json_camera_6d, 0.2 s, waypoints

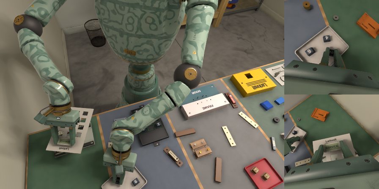R -290 173 631, -6 94 33, -100 -8 6, 52. L -90 323 640, -12 93 35, -98 -17 12, 15. Base. Camera 738, 0 -56 -83
{"right": {"position": [-0.290, 0.173, 0.631], "rotation": [-0.080, 0.324, -0.943, -0.995, -0.079, 0.057], "gripper": 0.052}, "left": {"position": [-0.090, 0.323, 0.640], "rotation": [-0.172, 0.328, -0.929, -0.978, -0.172, 0.121], "gripper": 0.015}, "base": [0.000, 0.000, 0.000]}

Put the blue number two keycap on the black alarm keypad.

{"right": {"position": [-0.290, 0.173, 0.631], "rotation": [-0.080, 0.326, -0.942, -0.995, -0.079, 0.057], "gripper": 0.042}, "left": {"position": [-0.089, 0.323, 0.641], "rotation": [-0.175, 0.337, -0.925, -0.977, -0.177, 0.121], "gripper": 0.009}, "base": [0.000, 0.000, -0.001]}
